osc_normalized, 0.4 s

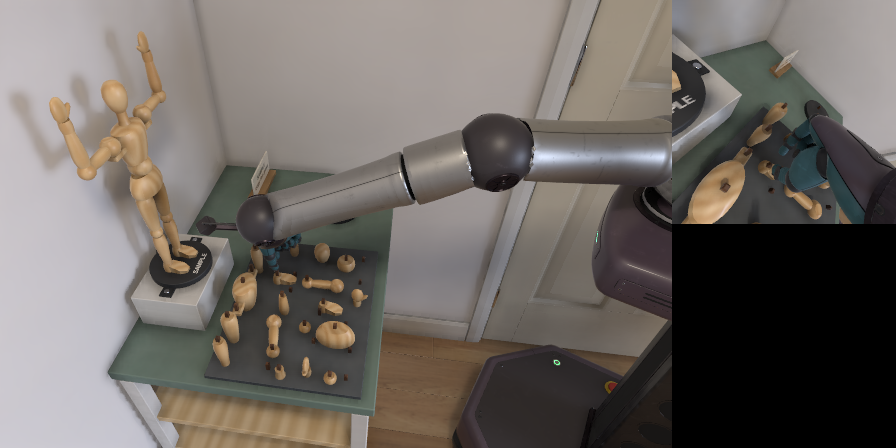R 676 300 73, 0 0 -100, 52 -86 0, 7, tips 15 31 124, 15 62 125, 6 44 74, -10 40 66, -22 39 59. Camera 218 763 745, 41 -62 -67, -84 -55 -1

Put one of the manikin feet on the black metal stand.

[0.001, 0.004, -0.096, 0.000, 0.000, 0.000, 0.85, 0.000, 0.000, 0.000, 0.000, 0.000, 0.000, 0.000, 0.000, 0.000, 0.000, 0.000, 0.000, 0.000, 0.000, 0.000]
